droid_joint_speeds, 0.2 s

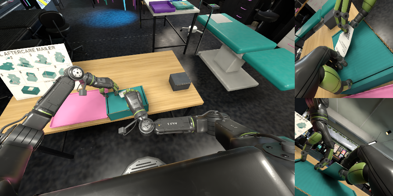R joints 36 25 -84 109 -56 -67 93, 475 26 941, 79 22 -57, 55 15 82, 0, tips 15 43 123, 20 53 125, 4 54 125, -12 49 121, -27 52 110. L joints 50 30 -47 76 82 -73 -53, 534 120 899, 2 -4 -100, -17 99 -4, 33, tips 15 -22 124, 21 -71 125, 4 -71 125, -13 -72 122, -27 -74 109. Torso joints 472. Base. Head -11 54. Camera 94 -14 1430, 57 -11 -81, -20 -98 0

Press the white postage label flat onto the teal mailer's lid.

[0.06, 0.00, 0.07, 0.08, 0.13, 0.01, -0.12, 1.00, 0.000, 0.000, 0.000, 0.000, 0.000, 0.000, 0.000, 0.000, 0.000, 0.000, 0.000, 0.000, 0.000, 0.000, 0.000, 0.00, 0.00, 0.00, 0.00, 0.00, 0.00, 0.00, 0.64, 0.000, 0.000, 0.000, 0.000, 0.000, 0.000, 0.000, 0.000, 0.000, 0.000, 0.000, 0.000, 0.000, 0.000, 0.000, 0.000, 0.000, 0.000, 0.00, 0.00, 0.00]
